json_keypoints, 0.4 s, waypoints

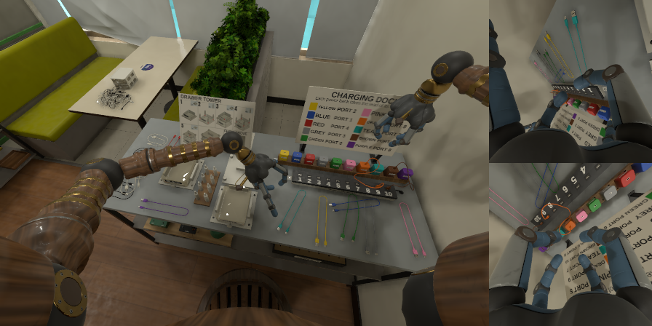R 650 -586 319, 3 -2 -100, 99 -12 3, 56, tips 0 -38 179, 38 0 179, 0 38 179, -38 0 179. L 509 -143 160, -25 -66 -71, -6 74 -67, 24, tips 0 22 163, 146 0 157, 0 -21 163, -146 0 157. Base. Head 0 54. Camera 110 -4 884, 58 0 -81, 0 -100 0
{"right": {"points": [646.6, -584.5, 438.9, 612.7, -581.8, 317.7, 687.9, -590.9, 320.2], "thumb": [0.0, -37.6, 178.8], "index": [37.7, -0.2, 179.0], "middle": [0.1, 37.7, 178.7], "ring": [-38.1, -0.1, 178.5]}, "left": {"points": [539.1, -64.3, 244.7, 507.8, -127.1, 145.0, 510.2, -159.5, 174.1], "thumb": [0.0, 21.7, 162.6], "index": [146.1, 0.0, 157.4], "middle": [0.2, -21.5, 162.7], "ring": [-146.1, -0.1, 157.3]}, "base": [0.0, 0.0, 0.000], "head": [-0.002, 0.942]}

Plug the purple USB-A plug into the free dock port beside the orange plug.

{"right": {"points": [643.0, -520.8, 527.8, 607.4, -506.1, 407.9, 683.4, -503.5, 409.8], "thumb": [0.0, -37.7, 178.8], "index": [37.9, -0.2, 179.1], "middle": [0.0, 37.8, 178.7], "ring": [-38.9, 0.2, 178.8]}, "left": {"points": [519.7, 0.4, 266.8, 499.4, -40.3, 153.6, 480.2, -72.0, 176.9], "thumb": [0.0, 21.2, 162.0], "index": [146.3, 0.0, 157.1], "middle": [0.2, -21.8, 162.9], "ring": [-146.2, -0.1, 157.2]}, "head": [-0.001, 0.943]}
